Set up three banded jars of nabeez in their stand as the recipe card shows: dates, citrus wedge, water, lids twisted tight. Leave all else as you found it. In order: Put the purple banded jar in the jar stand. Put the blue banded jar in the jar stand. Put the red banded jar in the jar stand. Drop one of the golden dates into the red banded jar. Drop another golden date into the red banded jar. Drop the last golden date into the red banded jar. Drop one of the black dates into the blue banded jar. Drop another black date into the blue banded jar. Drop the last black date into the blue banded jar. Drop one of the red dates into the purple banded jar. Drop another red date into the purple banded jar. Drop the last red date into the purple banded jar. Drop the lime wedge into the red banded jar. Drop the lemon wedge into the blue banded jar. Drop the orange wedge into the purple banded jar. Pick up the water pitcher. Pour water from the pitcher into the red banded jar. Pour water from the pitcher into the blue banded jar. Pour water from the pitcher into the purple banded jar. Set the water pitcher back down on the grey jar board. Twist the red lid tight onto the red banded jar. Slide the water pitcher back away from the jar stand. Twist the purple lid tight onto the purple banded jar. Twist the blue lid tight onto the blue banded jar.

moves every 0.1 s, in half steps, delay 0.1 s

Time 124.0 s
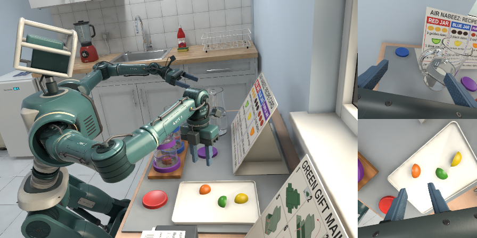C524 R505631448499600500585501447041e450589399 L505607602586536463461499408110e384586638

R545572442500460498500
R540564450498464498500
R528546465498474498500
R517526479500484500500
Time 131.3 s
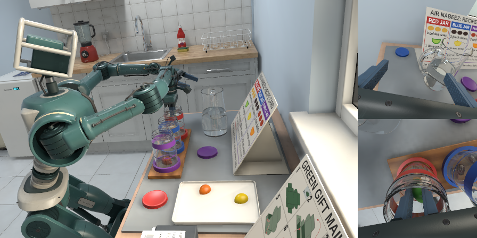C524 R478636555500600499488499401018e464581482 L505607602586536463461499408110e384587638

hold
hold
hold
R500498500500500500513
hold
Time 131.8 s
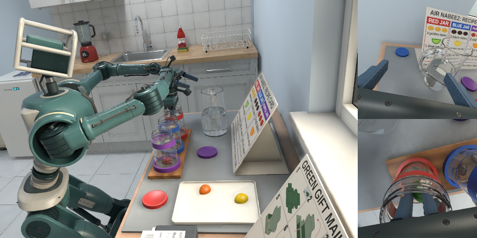C524 R478637555500600500486500401018e464582481 L505607602586536463461499408110e384587638

hold
hold
R500492500
R500474500500498500500
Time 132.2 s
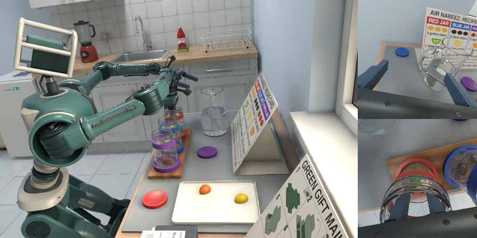C524 R478637555500600500486500401031e464582481 L505607602586536463461499408110e384587638

R500448500500494500500
R500422500500490500500
R502412496500490500513
R503418488500490500500
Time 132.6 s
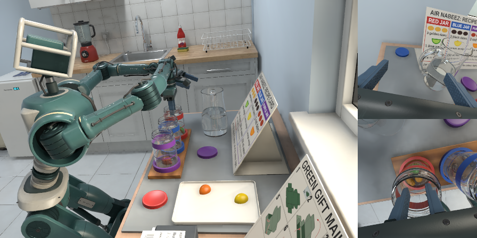C524 R478624555500600500491500400031e463578482 L505607602586536463461499408110e384587638

R513442469500490500500e499466476
R525472447500490500500
R534498424500490500500
R540512410500490500500
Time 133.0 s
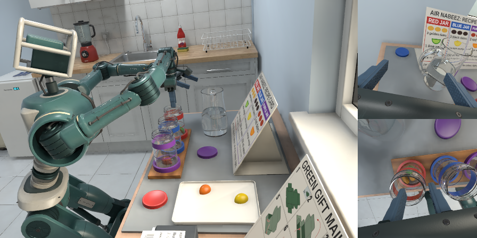C524 R481614547500600500498500400044e463571477 L505607602586536463461499408110e384586638

R543518404500488500500
R545520402500488500500
R545518402498488500500e510512413
R543518402498490502500e504510416
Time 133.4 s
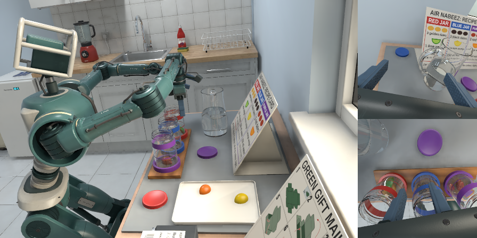C524 R490618527501600501507501400044e468575458 L505607602586536463461499408110e384586638

R543518402500490502500e500514418
R545520402500490500500e496518420
R545518402498488500500e492518428
R543518402498488500500e489516430
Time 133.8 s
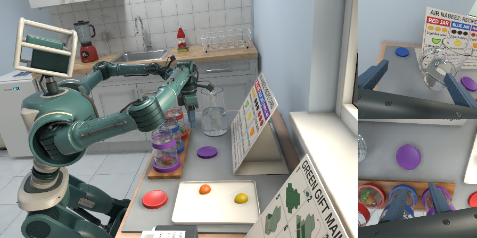C524 R500622506500600501514501401044e468578440 L505607602586536463461499408110e384587638

R543520402500488500500e487516435
R545522402500490500500
R545524404500490500500
R543528404498488500500
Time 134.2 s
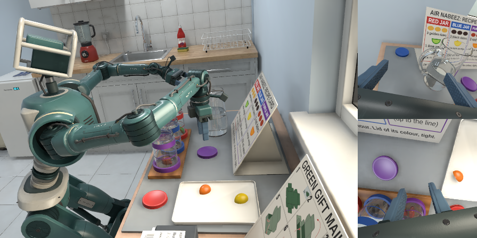C524 R509626485500600501523501403044e465581426 L505607602586536463461499408110e384587638

R541532406498488500500
R541538406500490500500
R542540408500490498500e484518463
R542544408500488498500e487512471
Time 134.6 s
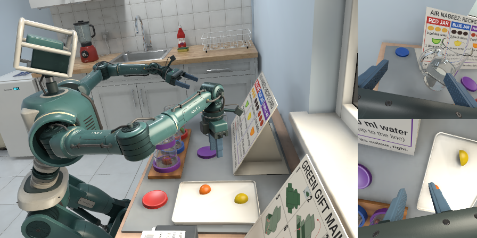C524 R517634465500600501531501405044e462587417 L505607602586536463461499408110e384586638

R542544410500488500500
R542544410500488500500
R538540416500490500500
R532536426498492500500
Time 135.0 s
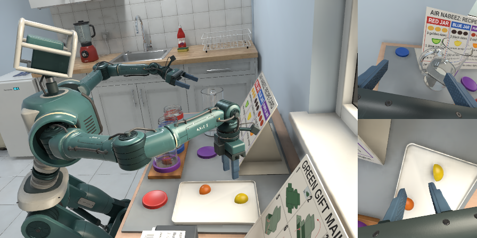C524 R526643446500600501539501408044e460590411 L505607602586536463461499408110e384587638

R525528445498494498500
R515516469500494498500
R507508484
hold
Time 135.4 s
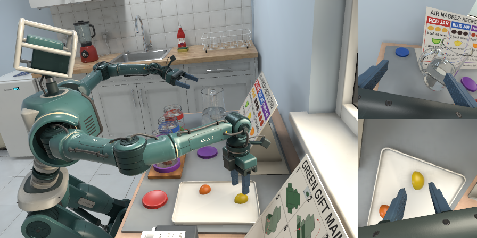C524 R530648436500600500543500410044e459593411 L505607602586536463461499408110e384587638

hold
hold
hold
R500510500
R500522500
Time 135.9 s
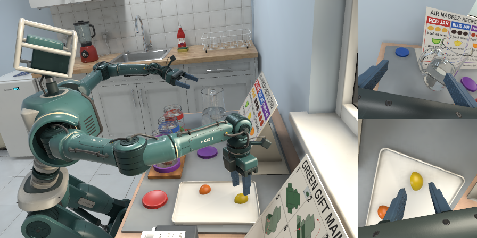C524 R531648435500600500543500410044e460593411 L505607602586536463461499408110e384587638

R500536500498502500500
R500542500
R500538502500502500500
R500528500
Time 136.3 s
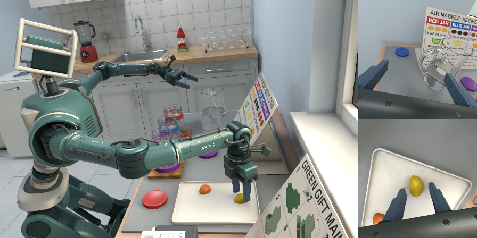C524 R531656435500600499542499409044e460596411 L505607602586536463461499408110e384587638

R500514500
hold
hold
R500500500500500500497
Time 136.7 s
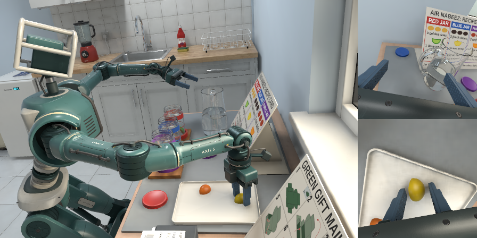C524 R531658435500600500542500409044e460598411 L505607602586536463461499408110e384587638

hold
R500500500500500500497
hold
R500500500500500500497
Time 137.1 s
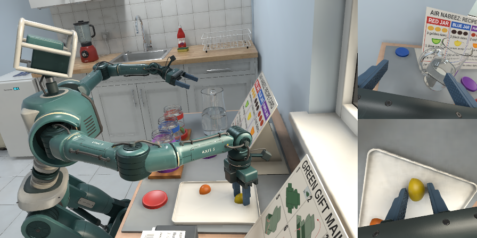C524 R531658435500600500542500409038e460598411 L505607602586536463461499408110e384587638

hold
R500500500500500500497
hold
R500500500500500500497
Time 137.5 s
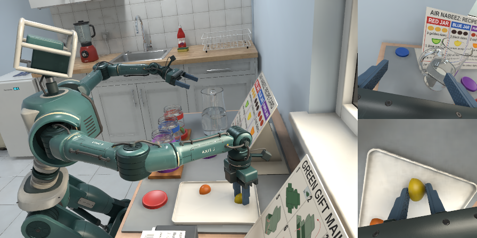C524 R531658435500600500542500409032e460598411 L505607602586536463461499408110e384587638

hold
R500500500500500500497
hold
R500500500500500500497
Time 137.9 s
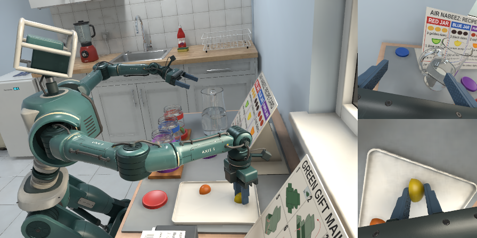C524 R531658435500600500542500409026e460598411 L505607602586536463461499408110e384587638

hold
R500500500500500500497
hold
R500500500500500500497
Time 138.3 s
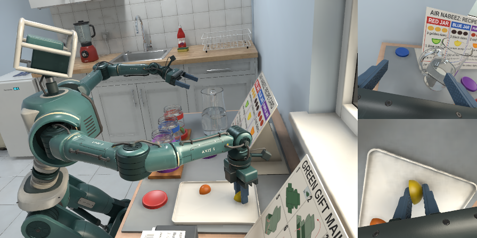C524 R531658435500600500542500409020e460598411 L505607602586536463461499408110e384587638

Re502494500
R500500500500500500497
hold
hold
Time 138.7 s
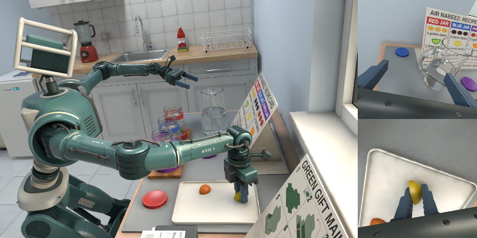C524 R531658435500600500542500409018e460597411 L505607602586536463461499408110e384586638

hold
R500480500
R498458502
R493434512500502500500
R483424527500504500500
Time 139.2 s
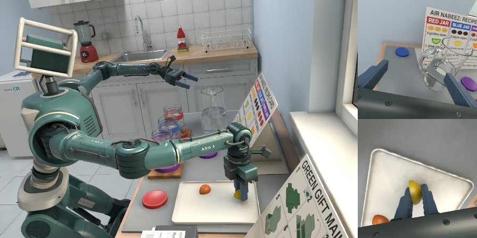C524 R530654435500600500542500409018e460596411 L505607602586536463461499408110e384586638

R467432552500508500500e496470494
R452448574500510502500e492470494
R442460587500512502500e498478500
R440462591500514502500
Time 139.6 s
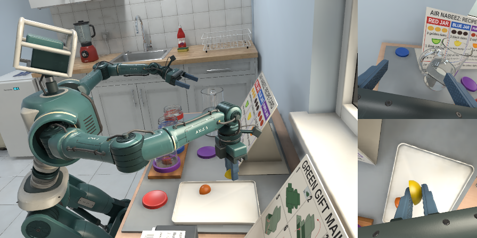C524 R524641446500600500537500407018e458590410 L505607602586536463461499408110e384586638

R440462591500514500500
R441462593500514500500
R441462593502514500500
R440462591502514502500e514472533
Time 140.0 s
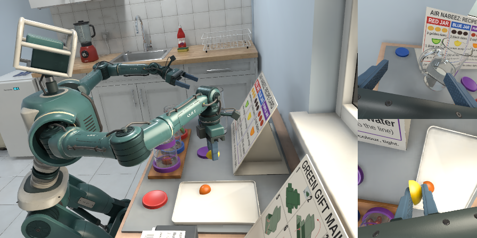C524 R512632465500600499528499404018e460586412 L505607602586536463461499408110e384586638

R440462591500514502500
R441462593500512500500
R441462593500512500500
R440462591500514500500
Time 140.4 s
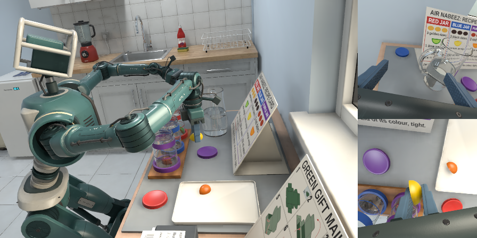C524 R499624484500600499518499402018e463581420 L505607602586536463461499408110e384586638

R440462591502514502500
R440462591502514502500e509464566
R440462591500514500500
R442466589500514500500
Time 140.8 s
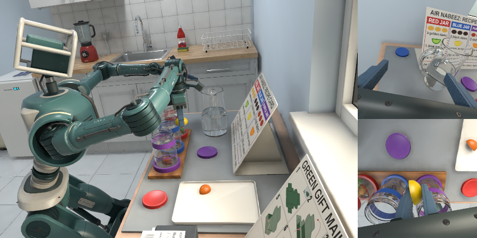C524 R487616504499600500509500400018e466575433 L505607602586536463461499408110e384586638

R446484583502514500500
R455508568502514500500
R470546548500514500500
R485580525500514502500
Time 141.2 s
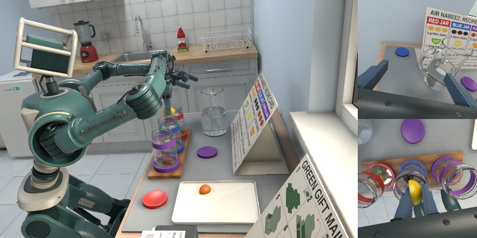C524 R476613521500600500498500400018e467570448 L505607602586536463461499408110e384586638

R494598508500512502500e512538499
R498594500502512500500
R500570500
R500544500500504500500
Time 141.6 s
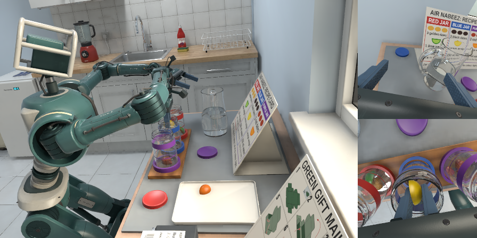C524 R473631524499600500489500401018e469577450 L505607602586536463461499408110e384586638

R500520500500502500500
R500506500
hold
hold
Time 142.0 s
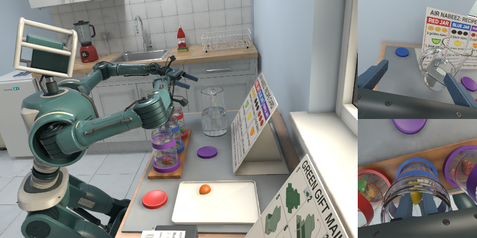C524 R473637524499600500487500401018e470580449 L505607602586536463461499408110e384586638

R500500500500500500513
hold
hold
hold
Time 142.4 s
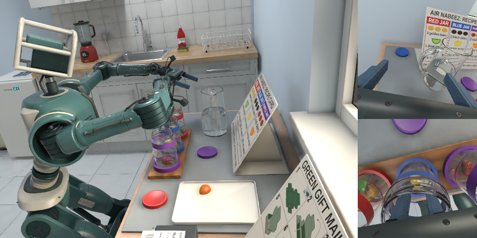C524 R474637524500600500487500401031e470580449 L505607602586536463461499408110e384586638

R500496500
R500484500500498500500
R500466500500494500500
R500436500500490500500
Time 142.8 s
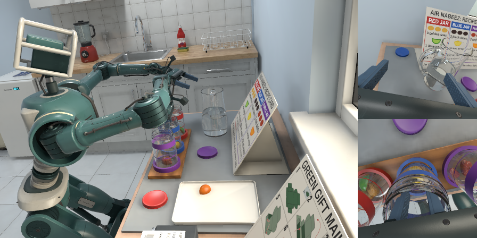C524 R474635524499600500488500401031e470580449 L505607602586536463461499408110e384586638

R500410500500486500513
R498394500500482500500e484448507
R500388500500480500500
R504388494500480500500
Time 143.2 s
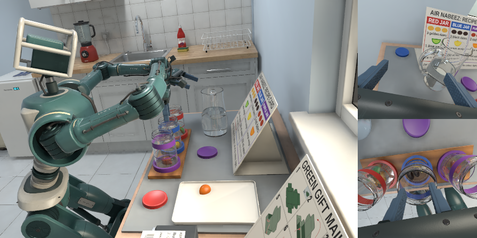C524 R474616524500600500499500400044e468572450 L505607602586536463461499408110e384586638

R507398482500478500500e478448497
R516428461500476500500e479454475
R523464441500476500500e488480453
R534508422498478500500
